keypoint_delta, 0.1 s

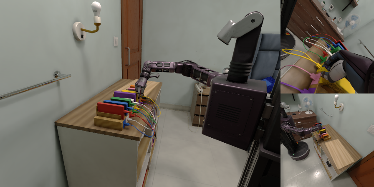R 13 336 880, -14 99 -1, -33 -5 -94, 8, tips 13 27 104, 20 47 106, 5 48 105, -9 36 47, -19 35 42. Base. Camera 1214, 1 34 94, 100 -3 0

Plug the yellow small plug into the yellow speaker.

R500503501497499492502500507t502518494i498490496m500493497r500500500l500500500
